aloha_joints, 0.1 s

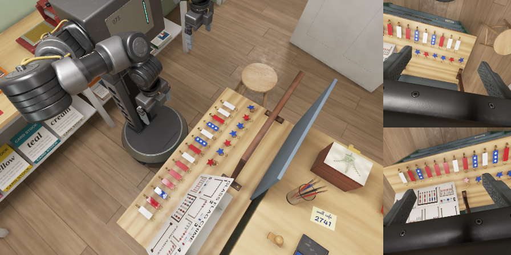R joints 125 32 -105 130 -74 25 -172, 406 -200 439, 1 0 -100, 0 100 0, 110. L joints 133 20 -95 127 -72 38 -159, 366 114 515, 0 0 -100, 0 100 0, 110. Torso joints 870. Base. Camera 767 -461 1143, -28 35 -90, 80 59 -2
[2.318, 0.349, -1.658, 2.208, -1.255, 0.659, -2.775, 1.00, 2.180, 0.554, -1.838, 2.262, -1.288, 0.434, -3.010, 1.00, 0.870, 0.000, 0.000, 0.000]

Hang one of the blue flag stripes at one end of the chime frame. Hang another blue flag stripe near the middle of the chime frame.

[2.322, 0.352, -1.650, 2.220, -1.252, 0.661, -2.761, 1.00, 2.185, 0.554, -1.832, 2.274, -1.286, 0.437, -2.996, 1.00, 0.869, 0.000, 0.000, 0.000]
